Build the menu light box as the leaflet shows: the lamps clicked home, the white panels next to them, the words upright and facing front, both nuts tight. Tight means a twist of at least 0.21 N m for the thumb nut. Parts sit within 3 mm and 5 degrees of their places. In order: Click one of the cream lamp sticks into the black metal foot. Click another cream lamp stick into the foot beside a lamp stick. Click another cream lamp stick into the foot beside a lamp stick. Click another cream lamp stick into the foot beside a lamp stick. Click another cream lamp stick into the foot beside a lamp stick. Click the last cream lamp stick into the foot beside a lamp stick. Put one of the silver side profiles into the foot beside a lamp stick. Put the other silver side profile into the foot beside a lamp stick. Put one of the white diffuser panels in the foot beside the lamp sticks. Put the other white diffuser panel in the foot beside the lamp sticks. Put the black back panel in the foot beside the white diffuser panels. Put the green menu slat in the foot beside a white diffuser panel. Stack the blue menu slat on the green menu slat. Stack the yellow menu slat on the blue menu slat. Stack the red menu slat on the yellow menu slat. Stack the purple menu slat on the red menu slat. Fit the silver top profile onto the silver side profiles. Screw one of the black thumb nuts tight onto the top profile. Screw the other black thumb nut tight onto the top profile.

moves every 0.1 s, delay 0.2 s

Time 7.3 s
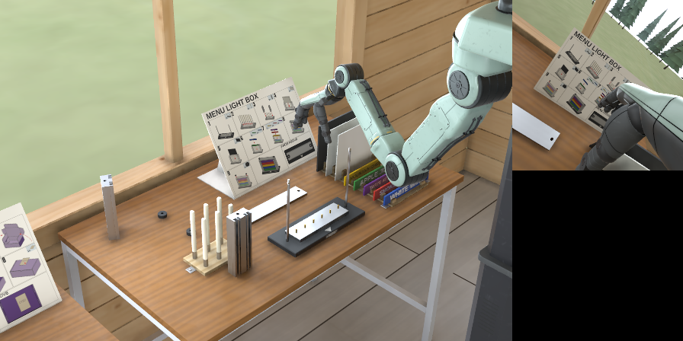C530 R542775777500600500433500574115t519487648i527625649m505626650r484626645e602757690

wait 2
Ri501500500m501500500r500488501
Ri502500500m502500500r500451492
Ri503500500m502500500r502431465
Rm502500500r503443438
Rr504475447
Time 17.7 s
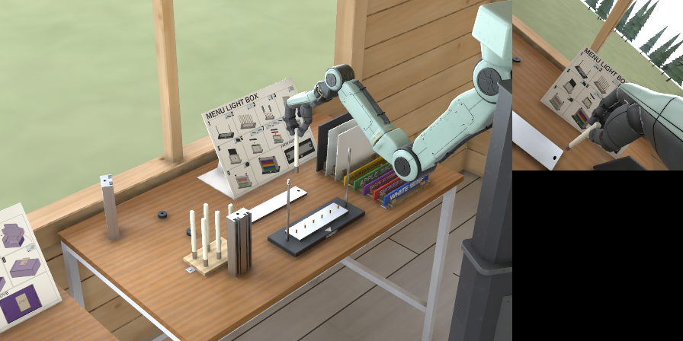C530 R532771771495600504423493563000t520546648i531570650m508560649r487552568e610756692

R521489455499482500500
R522492455499482500500
R525496457498481500500
R529500461498481499500
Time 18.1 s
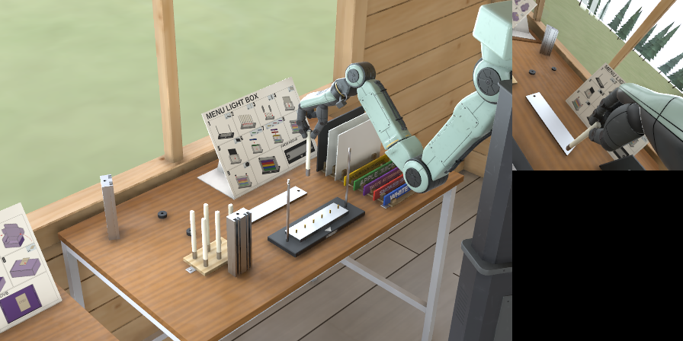C530 R541765752492600504409491541000t520546648i530570650m508560649r487552568e617762685

R534506470499482499500
R535513479498483500500
R529522489498487500500
R521528497499491500500
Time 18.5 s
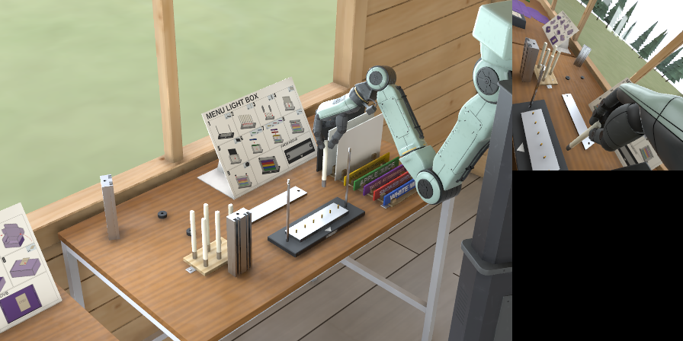C530 R555766736491600502401491515000t520546648i530570650m508560649r487552568e626766678

R511526500499494499500t503508498i499491497m500501501
R503520500t503507498i499492497
R500510500i499491497
R500503500t503506498
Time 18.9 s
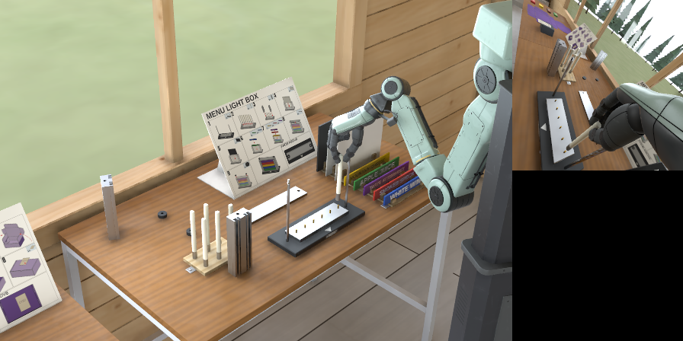C530 R562777735491600500400491502000t520546648i531570650m508560649r487552568e631768674

hold
hold
R501501503
R502502505
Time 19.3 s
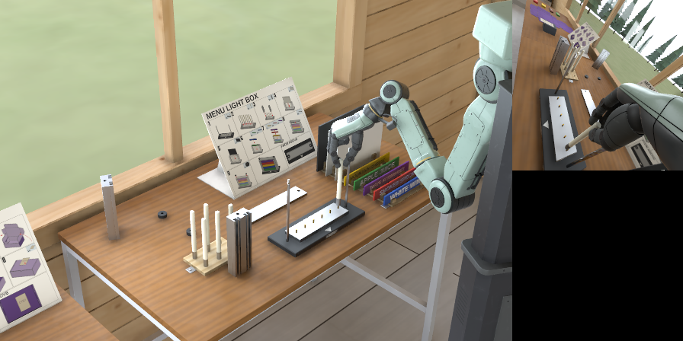C530 R562778735491600499400491502000t520546648i532570650m508560649r487552568e631768674

hold
hold
hold
R500501500
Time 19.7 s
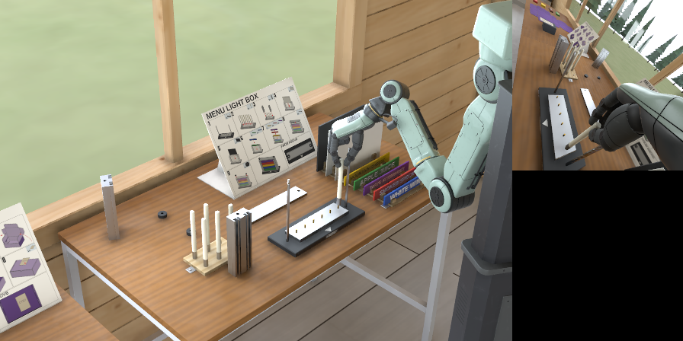C530 R563779736491600499400492502000t520545648i532570650m508560649r487552568e631768674

R499502500
R499503500
R500504500
R501504500
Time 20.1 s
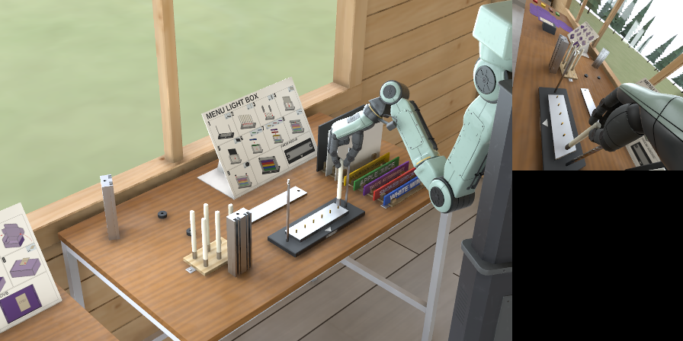C530 R562780736492600499400492502000t520545648i532570650m508560649r487552568e631768674

R500503500
R500502500
Rt503508498
Rt503509497i497491497
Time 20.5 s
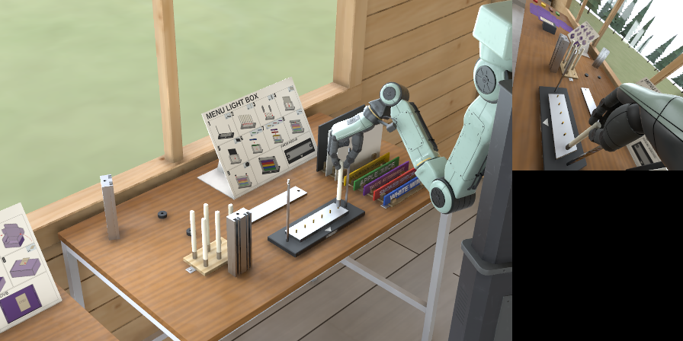C530 R563781736491600499400491502000t520546648i532570650m508560649r487552568e631768674

Rt503510497i497490497
R500502500
R500504499i498489496
R499507499i498490496
R499509499
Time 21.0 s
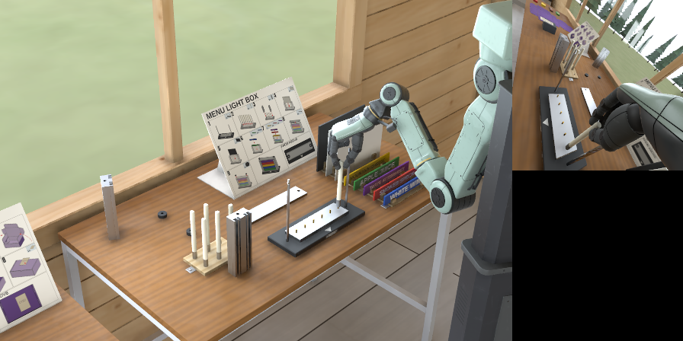C530 R563781736491600499400491502000t520546648i531570650m508560649r487552568e631768673

R500510499500500499500
R500511500
R500512500
hold
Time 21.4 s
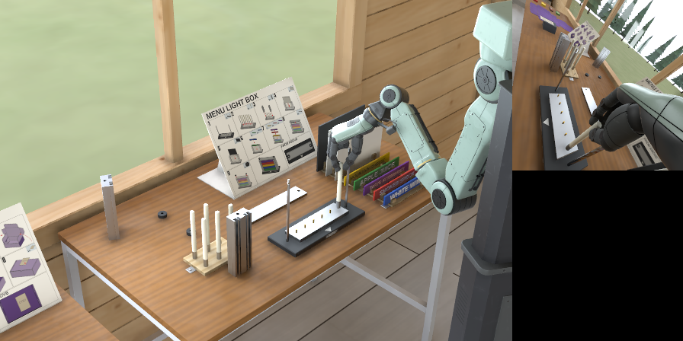C530 R563783735492600500400492502000t520546648i531569650m508560649r487552568e632768672

R500506500
hold
hold
R500507500
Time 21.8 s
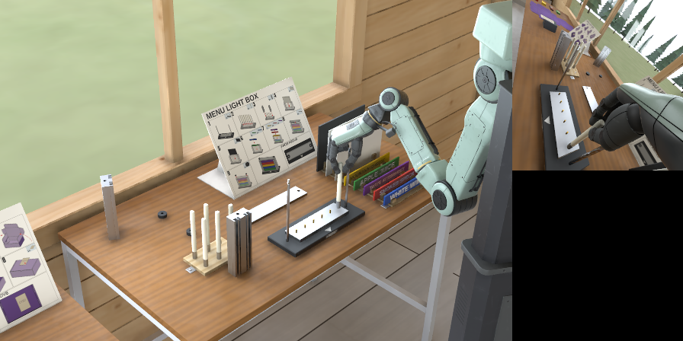C530 R562785736492600500400492502000t521547648i531569650m508560649r486552568e632769672

R500509500
hold
hold
Rt500509497
hold
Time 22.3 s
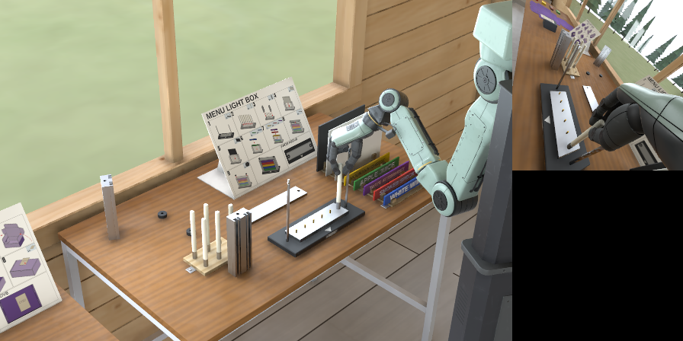C530 R562786736492600500400492502000t521546648i531570650m508560649r486552568e632769671

Rt500507498i499493498
R500503500t500502499i500498499m500501500
R500502500t500499500i500501500
R500501500
Rt500499500i499501500m500502500
Rt500499500
Rt500497500i500502500m500505501
Rt500493500i500506499m500512501r500498503
Rt499498501i500502500m501511502r500498505
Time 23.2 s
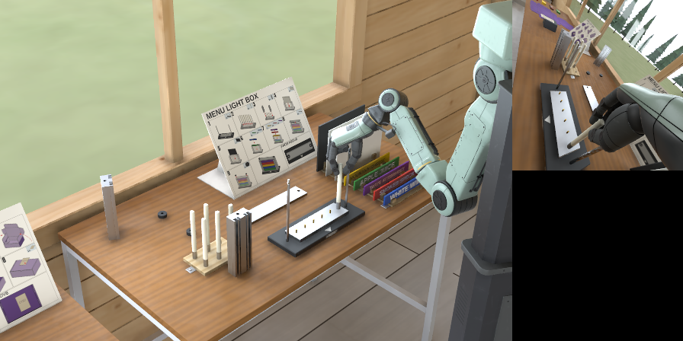C530 R562786736492600500400492502004t521544648i531573650m507561648r486552568e632769671

R500493500t499496501i500504500m501511501r500498506
R500484500t499494500i500505500m500508500r500499506
R499476498t499490500i500508500m500508500r500499506
R497472495500501500500m500506500
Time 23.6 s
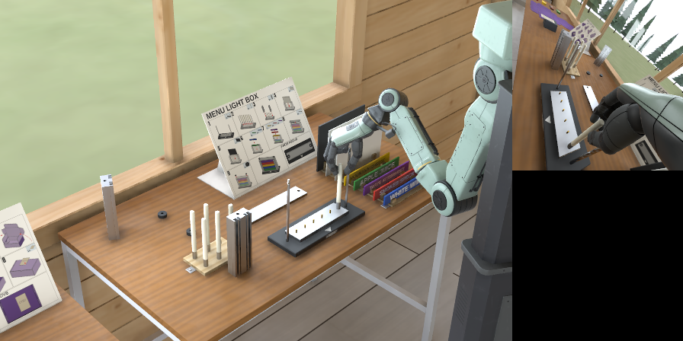C530 R562784736492600500400492502018t520539649i531577650m508575650r487550573e631768673

R490469487500502500500i500503500r500499503
R482468477500502500500i500499500m500502500
R472471471500503500500
R464477469500504499500
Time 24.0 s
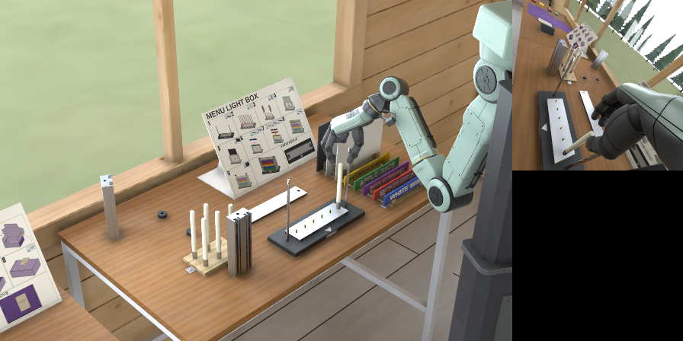C530 R558769730492600500400492505034t519530649i531584650m508582650r487548579e628767675

R458485471499503499500
R454490474499503500500
R452494477500503501500
R452498478500503501500
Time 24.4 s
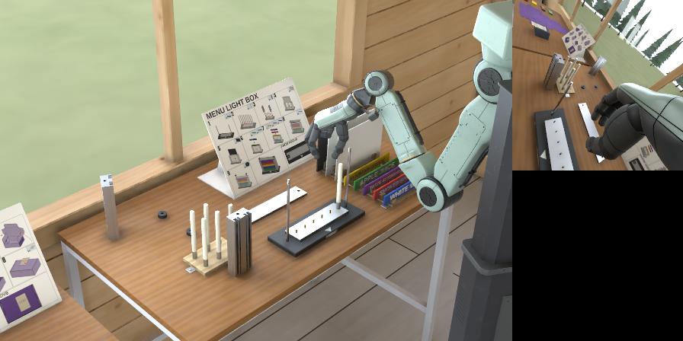C530 R540762717493600500401493510033t519530649i531583650m508582650r487548579e618765674

R451500480500503501500
R450502481500504501500
R450505481500504501500
R450506480501504501500
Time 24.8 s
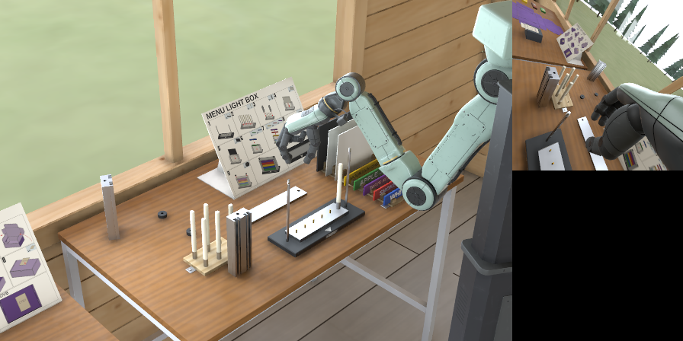C530 R522761709494600500401494515033t519530649i531582650m508582650r487548579e607762672

R451508479501504501500
R453509477500504501500
R454511475500504501500
R456514474501504501500
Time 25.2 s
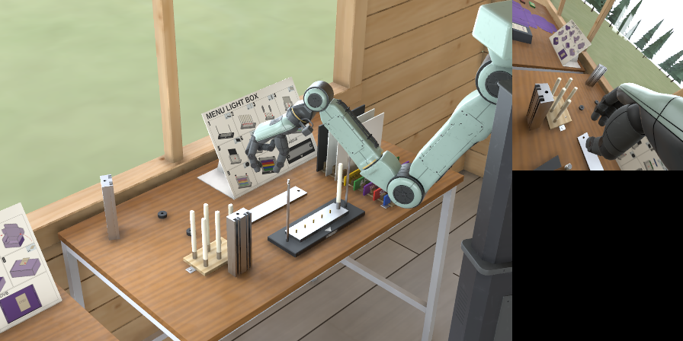C530 R500764699494600501402494521033t519530649i531582650m508582650r487548579e596758669

R464519475501504501500
R474523478500503501500
R485524487500502501500
R495521496
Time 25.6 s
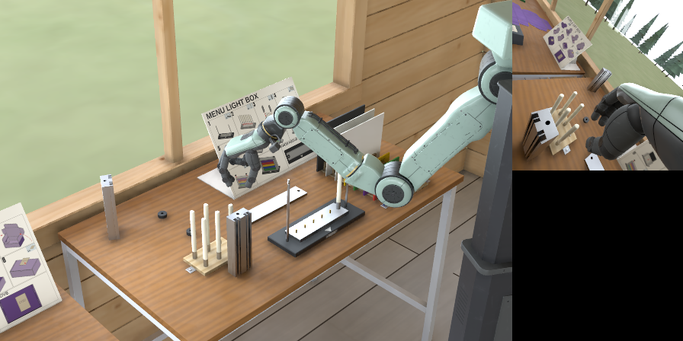C530 R482771688495600502404495526033t519530649i531582650m508582650r487548579e589755663

R500513500
hold
hold
hold
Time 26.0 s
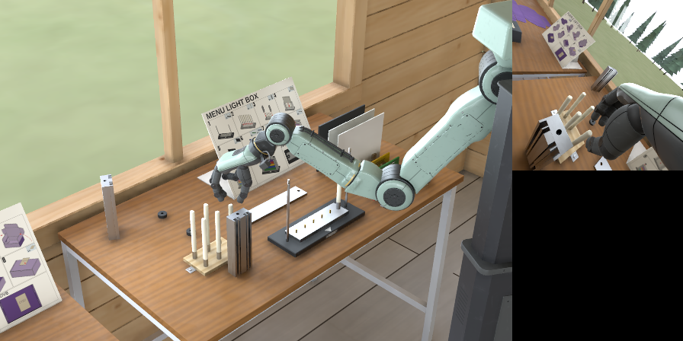C530 R479778685494600502404494528033t519530649i531582650m508582650r487548579e590756662

hold
hold
R501500502
hold
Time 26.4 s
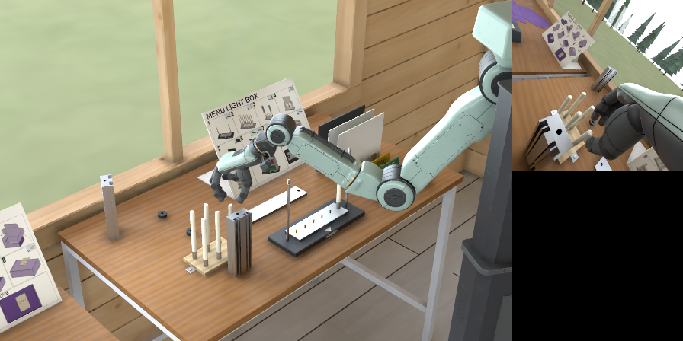C530 R479778685494600502404494528033t519530649i531582650m508582650r487548579e590756662

hold
hold
R499506499500501500500t500504500i500498500m500497500
R499512499t500506500i500496500m500495500
R500516500i500496500m500495500
